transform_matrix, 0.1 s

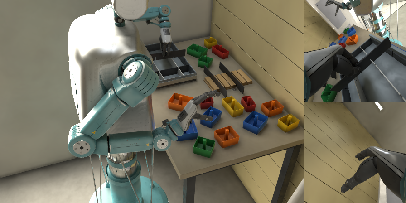R 307 -269 292, 99 0 -10, 10 0 99, 96, tips 15 -12 123, 21 106 124, 4 106 125. L 369 426 111, -10 -2 -99, 2 100 -2, 0, tips 16 -39 124, 21 -53 125, 4 -52 125. Base. Camera -184 -1142 1107, 23 75 -62, 95 -31 -3
right matrix: -0.003 0.104 0.995 0.307 1.000 0.001 0.003 -0.269 -0.001 0.995 -0.104 0.292; gripper: 0.096; thumb: 0.015 -0.012 0.123; index: 0.021 0.106 0.124; middle: 0.004 0.106 0.125
left matrix: -0.995 0.019 -0.102 0.369 0.021 1.000 -0.021 0.426 0.102 -0.024 -0.995 0.111; gripper: 0.000; thumb: 0.016 -0.039 0.124; index: 0.021 -0.053 0.125; middle: 0.004 -0.052 0.125
base: 0.000 0.000 0.000

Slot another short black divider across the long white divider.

left matrix: -0.992 0.044 -0.115 0.368 0.051 0.997 -0.065 0.425 0.112 -0.070 -0.991 0.106; thumb: 0.016 -0.046 0.121; index: 0.020 -0.048 0.123; middle: 0.004 -0.049 0.124
